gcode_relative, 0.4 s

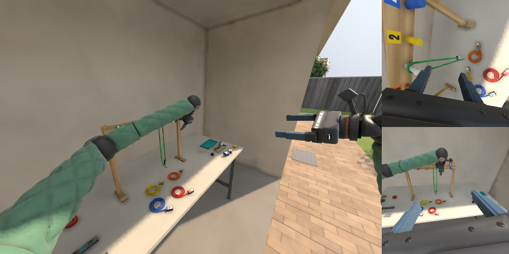R 605 -273 1397, 68 70 -21, 73 -63 27, 110. L 975 176 1263, 38 49 -78, -47 -62 -62, 60. Camera 158 7 1537, 94 10 -33, 11 -99 0

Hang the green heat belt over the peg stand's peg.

T1 G91 G1 X0.2 Y0.0 Z-0.2
T2 G91 G1 X-0.6 Y-1.7 Z-0.8
